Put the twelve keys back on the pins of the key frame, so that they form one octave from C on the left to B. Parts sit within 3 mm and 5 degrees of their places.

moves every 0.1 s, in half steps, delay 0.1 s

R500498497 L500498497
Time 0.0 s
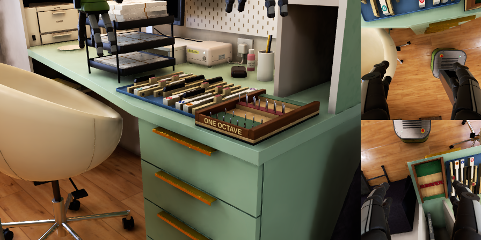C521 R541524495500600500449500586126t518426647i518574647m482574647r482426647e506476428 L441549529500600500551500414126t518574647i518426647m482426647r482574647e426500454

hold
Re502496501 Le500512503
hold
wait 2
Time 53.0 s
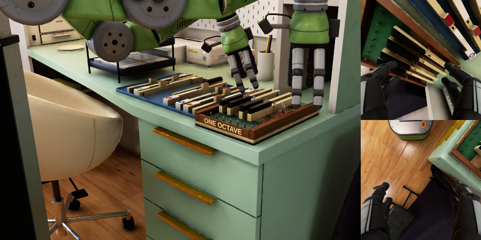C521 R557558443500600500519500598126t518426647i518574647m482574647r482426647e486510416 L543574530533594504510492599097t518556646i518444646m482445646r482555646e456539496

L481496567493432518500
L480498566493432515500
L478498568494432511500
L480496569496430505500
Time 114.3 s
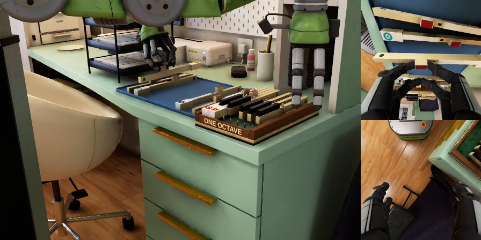C521 R557558443500600500519500598126t518426647i518574647m482574647r482426647e486509416 L485575590533590470568500573019t519518646i518482646m482495641r482505641e452523533

L567472431504434508500
L570488433504432514500
L568498439505432517500
L566502445502434517500
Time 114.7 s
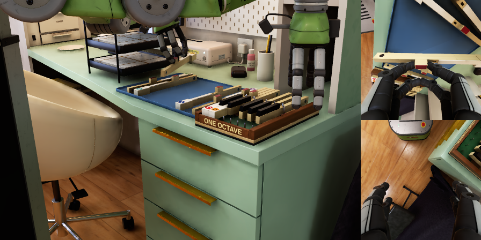C521 R557558442500600500519500598126t518426647i518574647m482574647r482426647e486509416 L498568578535593489529500596019t519518646i518482646m482495641r482505641e453527513

L563500451499434517500t499475488i500536481m500521488r500479488
L562500453498434519500
L560500456495434516500
L558500457493434512500
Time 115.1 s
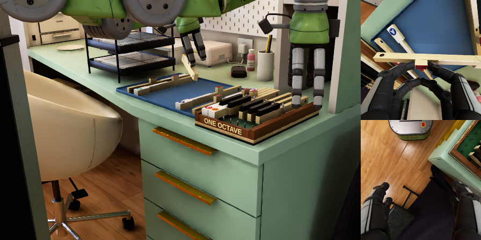C521 R557558443500600500519500598126t518426647i518574647m482574647r482426647e486509416 L512568568523597505481500598019t518518646i518482646m482495641r482505642e454528503

L557498462494432508500i500535481m500520488
L554498462496430505500r500480488
L550498464500430500500i500535482
L549498465504432495500t501476489
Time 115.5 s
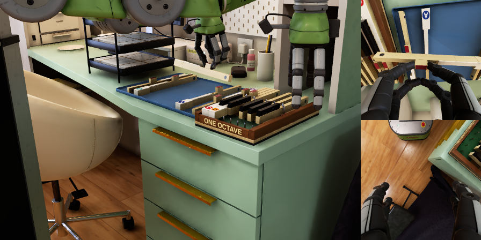C521 R557558443500600500519500598126t518426647i518574647m482574647r482426647e486509416 L524569559512599510436500577019t518518646i518482646m482495642r482505642e460524503

L546496466508432494500
L542496467511432493500
L541496466514432493500
L539494465518434494500i499534482m500519489r500480489
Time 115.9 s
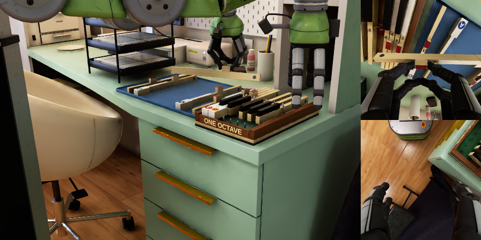C521 R557558443500600500519500598126t518426647i518574647m482574647r482426647e486509416 L534569553508598520407500537019t519518646i518482646m482495642r482505642e464522502

L538496464521434496500
L536496462520434498500
L534496458517434501500
L533496457516432503500e578472496
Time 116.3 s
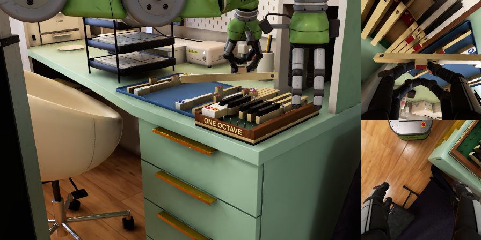C521 R557558443500600500519500598126t518426647i518574647m482574647r482426647e486509416 L542568546496594535401500490019t519518646i518482646m482495642r482505642e472519499

L532498454513434503500
L532502454507438504500i499533483r500481489
L526508459504450501500
L517516467503464500500
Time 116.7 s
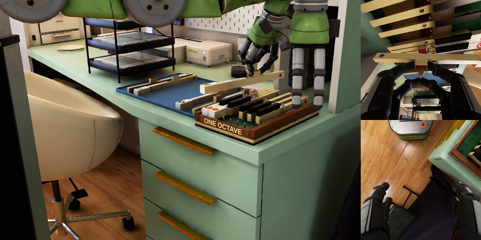C521 R557558443500600500519500598126t518426647i518574647m482574647r482426647e486509416 L549568537476590537416500446019t519518646i518482646m482495642r482505642e488512499

L507520482500480500500
L501516493
L497510497m500518490
hold
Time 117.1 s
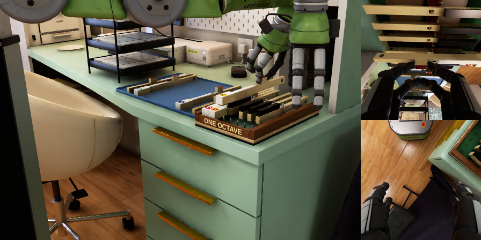C521 R557558443500600500519500598126t518426647i518574647m482574647r482426647e486509416 L552572532469589533427500432019t519518646i518482646m482495642r482505642e495509499

hold
hold
L498500499500502500500
L498506499502502501500
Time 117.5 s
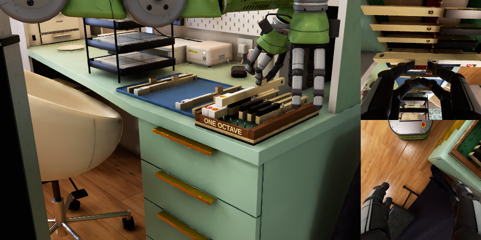C521 R557558443500600500519500598126t518426647i518574647m482574647r482426647e486509416 L552573532469589533427500432019t519518646i518482646m482495642r482505642e495509499

L498510499
L498514499
L497518497
L496518499
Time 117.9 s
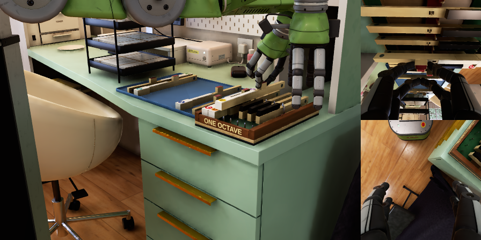C521 R557558443500600500519500598126t518426647i518574647m482574647r482426647e486509416 L552576532469589534426500433019t519518646i518482646m482495642r482505642e495510499

L497518500
L498518499
L498516499
L497514497
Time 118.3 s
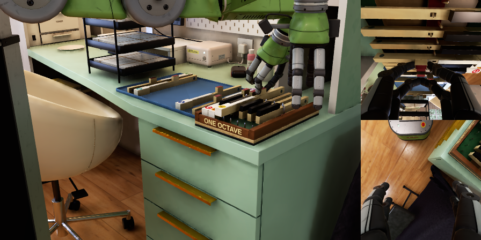C521 R557558443500600500519500598126t518426647i518574647m482574647r482426647e486509416 L552581532469589534426500433019t519518646i518482646m482495642r482505642e496512499

L498510499
L497508497
hold
hold
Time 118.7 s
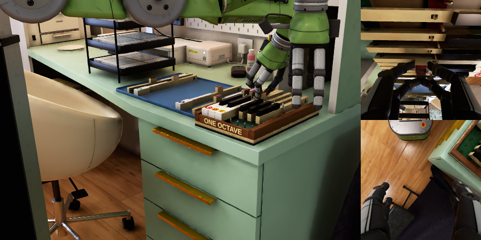C521 R557558443500600500519500598126t518426647i518574647m482574647r482426647e486509416 L552583532469589534426500433019t519518646i518482646m482495642r482505642e496513499

Lt499477490i500532484r500482490
hold
L498498499t500482493i500525489m500514493r500486493
Lt500494498i500509497m500505498r500495498
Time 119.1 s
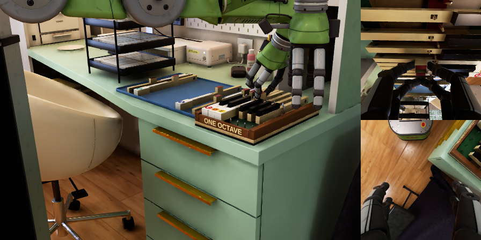C521 R557558443500600500519500598126t518426647i518574647m482574647r482426647e486509416 L552583532469589534426500433020t518518646i518482646m482495642r482505642e496514499

Lt501500500i500499500m500499500r500501500
Lt500501500i500499500
Lt500502500i500499500m500499500r500501500
Li500499500m500498500r500502500
Lt500503500i500497500m500497500r500503500
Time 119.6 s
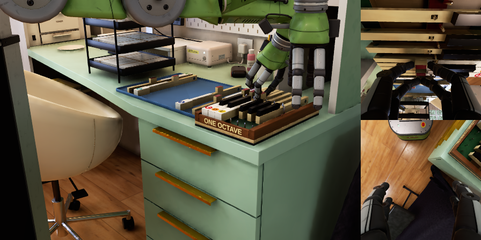C521 R557558443500600500519500598126t518426647i518574647m482574647r482426647e486509416 L552583532469589534426500433025t519521647i518479647m482493643r482508643e496514499

hold
Li500499500m500492502r500508502
Lm500492502
Lt500501500
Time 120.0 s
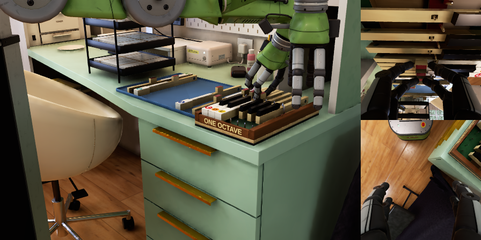C521 R557558443500600500519500598126t518426647i518574647m482574647r482426647e486509416 L552583532469589534426500433029t519522646i518477647m482487643r482513643e496514499

L497490497
L496480499
L493466502m500498501r500503501
L487458510m500496501r500504501
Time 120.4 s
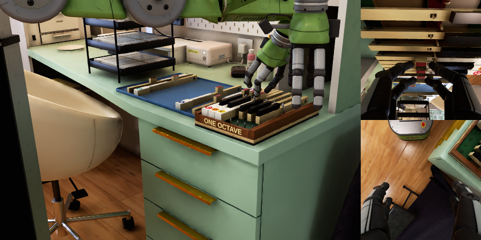C521 R557558443500600500519500598126t518426647i518574647m482574647r482426647e486509416 L551581532469589534426500433030t519523646i518477647m482483644r482516644e495513499

L465462531500502500500m500496502r500505502
L439474553m500496501r500504501
Re503496500 L420486569m500497501r500503501e438526516
L415494575502502501500
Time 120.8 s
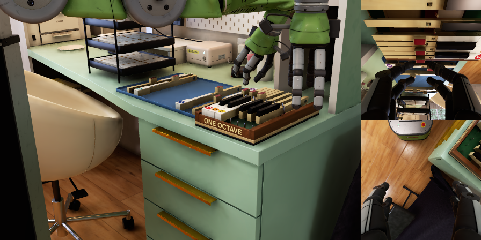C521 R557558443500600500519500598126t518426647i518574647m482574647r482426647e486509416 L543574541470589534425500434030t519523646i518477647m482479646r482521646e488512500

L414500577
L417498577502502501500
L416498574502502501500
L416498574500502500500
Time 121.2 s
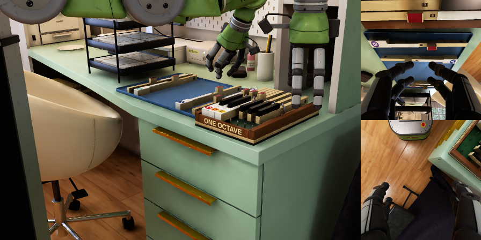C521 R557558443500600500519500598126t518426647i518574647m482574647r482426647e486509416 L525574557470589535424500435030t519523646i518477647m482477646r482522646e475518503

L415498575500502500500
L415498575502504501500
L416498574
L416498574503502500500
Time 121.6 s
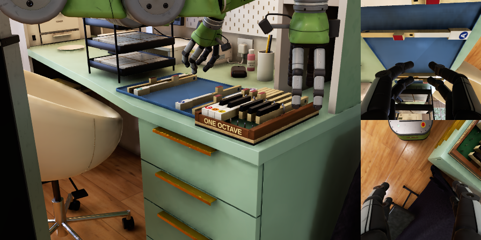C521 R557558443500600500519500598126t518426647i518574647m482574647r482426647e486509416 L508574573471589535423500436030t519523646i518477647m482477646r482522646e465521505

L415498575503502500500
L415498575
L418498575500502500500
L418500575500504500500
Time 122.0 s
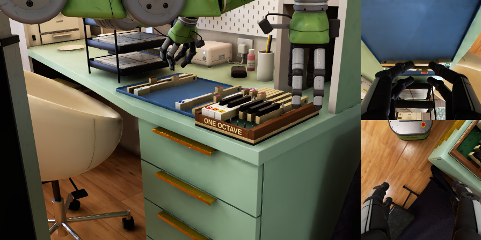C521 R557558443500600500519500598126t518426647i518574647m482574647r482426647e486509416 L490574590472589535422500437030t519523646i518477647m482477646r482522646e460523507

L419500573
L426504569
L440510554503502500500
L457518537
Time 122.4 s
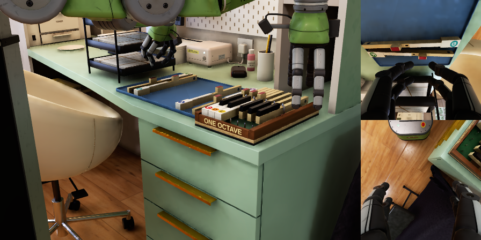C521 R557558443500600500519500598126t518426647i518574647m482574647r482426647e486509416 L474575605472589535421500439030t519523646i518477647m482477646r482522646e457524513

L476520519
L491516508
L497510500
L498502499
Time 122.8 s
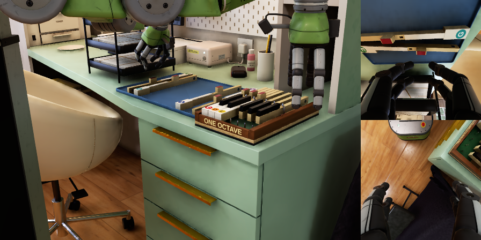C521 R557558443500600500519500598126t518426647i518574647m482574647r482426647e486509416 L470579609473589536421500439030t519523646i518477647m482477646r482522646e456526515

hold
hold
L498514499t499503500i500496500m500496500r500504500
L498528499499500502500
L498534499
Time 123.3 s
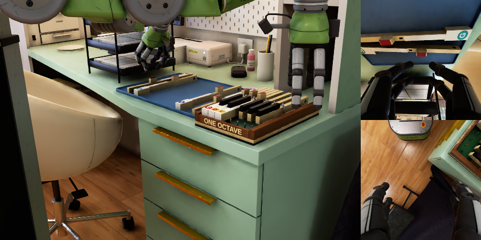C521 R557558443500600500519500598126t518426647i518574647m482574647r482426647e486509416 L470581609472589536421500439033t518525646i518476647m482476646r482524647e456526515

L500530500t500501500
L498528496
L498520499
L498514499
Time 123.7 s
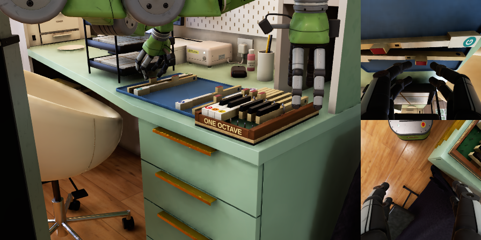C521 R557558443500600500519500598126t518426647i518574647m482574647r482426647e486509416 L470588609472589536421499439037t518526646i518474647m482474646r482526647e456528515

L498508499
L497504497
hold
hold
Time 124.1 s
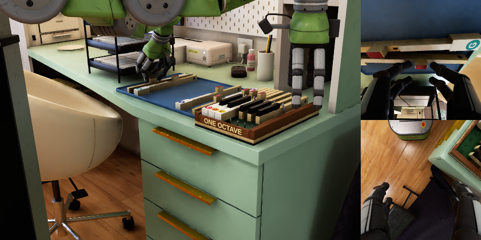C521 R557558443500600500519500598126t518426647i518574647m482574647r482426647e486509416 L470590609472589536421499439037t518526646i518474647m482474646r482526647e456529515

L498498499
Lt500498500i500503500m500502500r500497500
Lt500492500i500509500m500508500r500492500
Lt500496500i500503500m500503500r500498500
Lt500492498i500512497m500512497r500488497
Lt500498500i500503500m500502500r500498500
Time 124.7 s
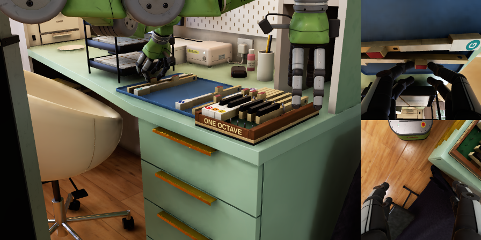C521 R557558443500600500519500598126t518426647i518574647m482574647r482426647e486509416 L470590609472589536421499439026t518521646i518479647m482478646r482522646e456529515

Lt500501500i500499500m500503500r500496500
Li500499500m500502501r500498501
Lt500493498i500512496m500509497r500491497
Lt500482493i500527489m500523490r500477490
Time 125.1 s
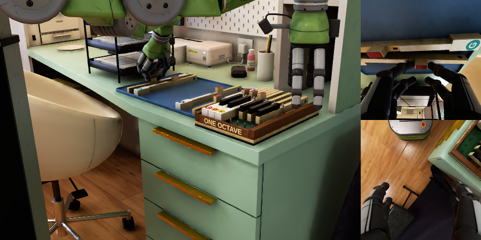C521 R557558443500600500519500598126t518426647i518574647m482574647r482426647e486509416 L470590609472589536421500439025t518521646i518480646m482483646r482516646e456529515

Lt500473487i500538479m500533480r500467480
L498496499t500473487i500537479m500526484r500474484
L498490499t500472486i500538478m500524485r500476485
L498482499m500524486
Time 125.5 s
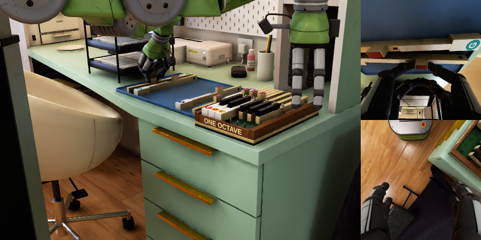C521 R557558443500600500519500598126t518426647i518574647m482574647r482426647e486509416 L470590609472589536421499439019t518518646i518483646m482495641r482505641e456529515

L498466499
L498448499500502500500
L501426496500510500500
L506414489498522499500
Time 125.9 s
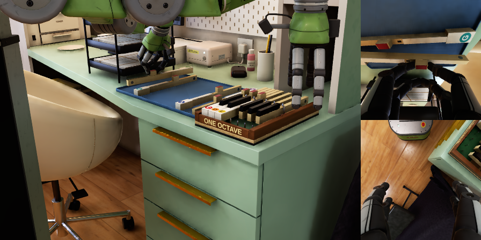C521 R557558443500600500519500598126t518426647i518574647m482574647r482426647e486509416 L470582609472589536420499440019t518518646i518483646m482495641r482505641e456527515

L523424475495542496500
L540448458493558496500
L550474448487566497500
L555492449484568497500
